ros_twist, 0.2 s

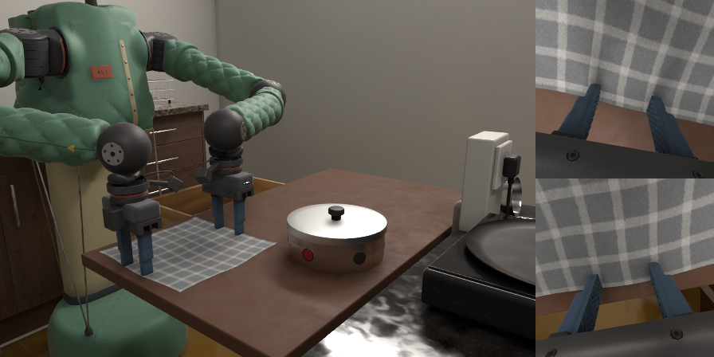R 864 -412 794, 0 0 -100, 100 1 0, 50. L 862 -180 794, 0 0 -100, -100 -1 0, 51. Base. Camera 1535 -809 1146, -64 72 -26, 75 66 -2

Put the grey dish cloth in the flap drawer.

right_twist: {linear: {x: 0.001, y: 0.000, z: -0.003}, angular: {x: 0.00, y: 0.00, z: 0.00}}
right_gripper: {position: 0.050}
left_twist: {linear: {x: 0.001, y: -0.001, z: -0.002}, angular: {x: 0.00, y: 0.00, z: 0.00}}
left_gripper: {position: 0.050}
cmd_vel: {linear: {x: 0.000, y: 0.000}, angular: {z: 0.00}}
